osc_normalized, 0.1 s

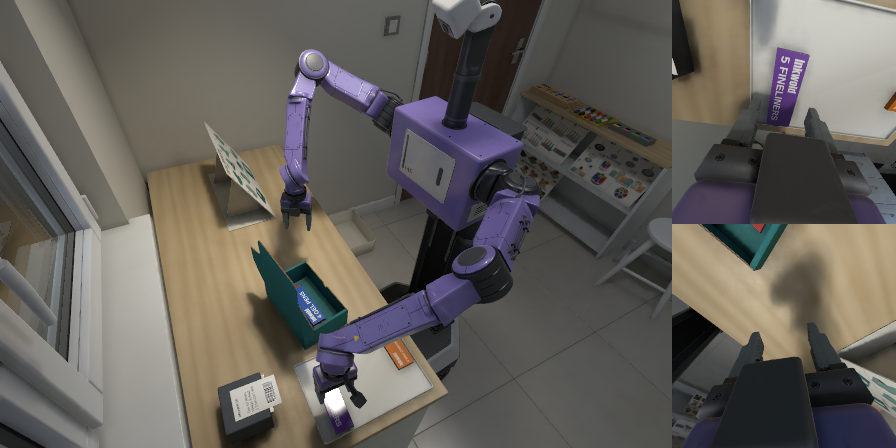R 442 -218 902, 0 0 -100, 81 -59 0, 64. L 606 290 822, 1 0 -100, -99 13 -1, 64. Base. Camera 812 597 1746, -39 -61 -69, -85 52 2

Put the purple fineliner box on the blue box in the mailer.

[0.000, 0.000, 0.000, 0.000, 0.000, 0.000, -0.37, 0.002, 0.000, -0.069, 0.000, 0.001, -0.015, -0.37, 0.000, 0.000, 0.000]
